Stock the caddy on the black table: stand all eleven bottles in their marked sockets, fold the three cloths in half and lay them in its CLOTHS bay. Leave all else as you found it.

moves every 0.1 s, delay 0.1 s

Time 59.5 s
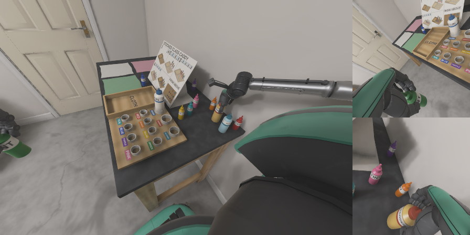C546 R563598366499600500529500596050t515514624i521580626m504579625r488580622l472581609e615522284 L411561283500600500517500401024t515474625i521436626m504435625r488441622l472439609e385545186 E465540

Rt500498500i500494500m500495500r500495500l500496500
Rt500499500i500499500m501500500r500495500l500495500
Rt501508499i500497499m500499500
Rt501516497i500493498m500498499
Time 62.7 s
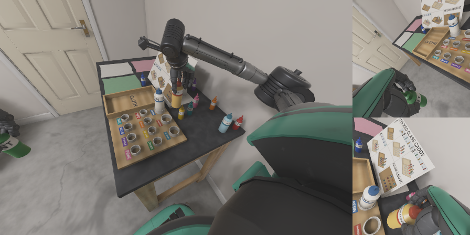C546 R503567356499600500537500593039t515519624i521573626m504573625r488567622l472569609e578541322 L411561282500600500517500401024t515474625i521436626m504435625r488441622l472439609e385545186 E465540

R474518496e480491507
R485527497500501501500e490501503
R495531499e498508500
R500529500500500500500e502510499
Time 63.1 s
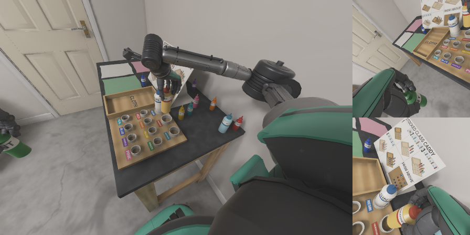C546 R492577355499600500539501592039t515519624i521573626m504573625r488567622l472569609e568538327 L411561283500600500517500401024t515474625i521436626m504435625r488441622l472439609e385545186 E465540

R501520500e502506499
R500511499
R500503499
hold
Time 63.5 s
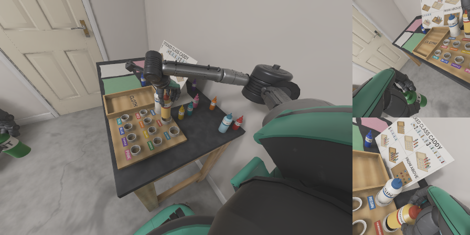C546 R492584354499600500539500592039t515519624i521573626m504573625r488567622l472569609e569541326 L411561282500600500517500401024t515474625i521436626m504435625r488441622l472439609e385545186 E465540

R501499500
hold
R501501499
R501505498
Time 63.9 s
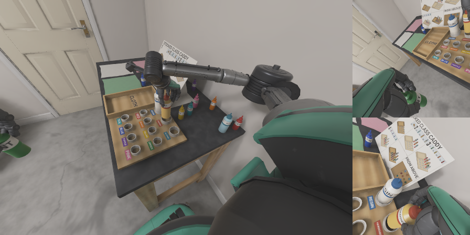C546 R493584355499600500539500592039t515519624i521573626m504573625r488567622l472569609e569541326 L411561283500600500517500401024t515474625i521436626m504435625r488441622l472439609e385545186 E465540

R501507498500500499500
R501506499
R500506499
R500507500
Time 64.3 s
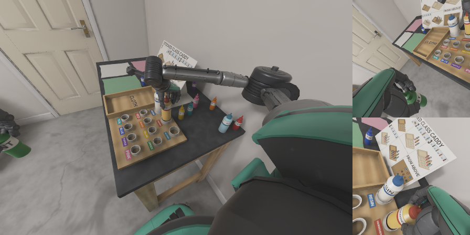C546 R493587354500600500539500592039t515519624i521573626m504573625r488567622l472569609e569542326 L411561283500600500517500401024t515474625i521436626m504435625r488441622l472439609e385545186 E465540

R500509500t499511499
R501509500
R501508500
R500507500t501510498
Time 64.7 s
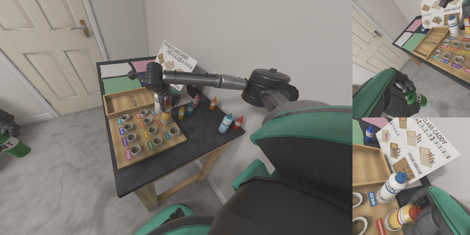C546 R493591354500600500539500592039t514519625i521573626m504573625r488567622l472569609e569544326 L411561283500600500517500401024t515474625i521436626m504435625r488441622l472439609e385545186 E465540

R500505499t501508498i500495499
R500502499t501507499i500496499m500497499
Rt501508499i499495499
Rt501512498i499493499m501496499
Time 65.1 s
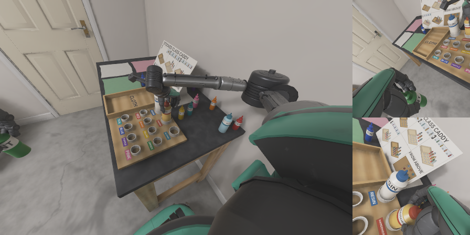C546 R493593354500600500539500592040t514518624i521573625m504573625r488567622l472569609e569544326 L411561283500600500517500401024t515474625i521436626m504435625r488441622l472439609e385545186 E465540

Rt501514498i499492499
R500501500t501507499i500496499m500498499
Rt500499500i501500500m499500500
Ri500501500m499501500r500501500l500501500
Rt500498500i500502500m500502500r500502500l500502500
Rt500498500i500503500m500503500r500503500l500503500
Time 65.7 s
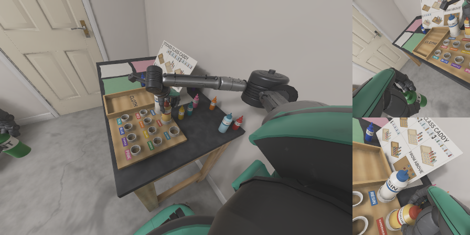C546 R493593354500600500539500592042t514517624i521574625m503573625r488567622l472570609e569544326 L411561283500600500517500401024t515474625i521436626m504435625r488441622l472439609e385545186 E465540

Rt500497500i500503500m500503500r500504500l500504500
Rt500493500i500508500m500509500r500511500l501510500
Ri500508500r500512500l501512500
Rt501496500r500511500
